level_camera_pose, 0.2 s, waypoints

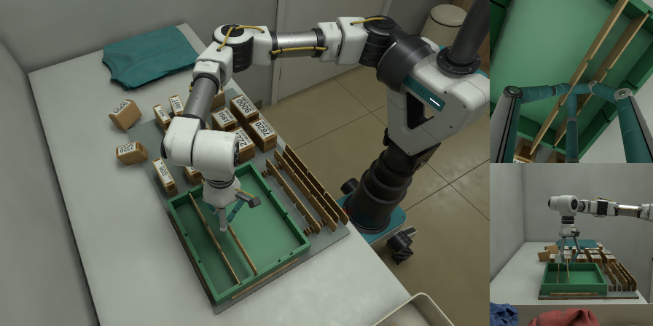R -58 782 368, -1 100 -1, -86 -1 -50, 0, tips 0 -7 198, 4 3 199, -4 3 198. Base. Camera 875, -1 82 57, 100 1 0
R486696342499600499414499450000t500500500i500500500m500500500 B500500500

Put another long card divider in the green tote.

R486697341499600499414499450026t500519493i476485487m523485487
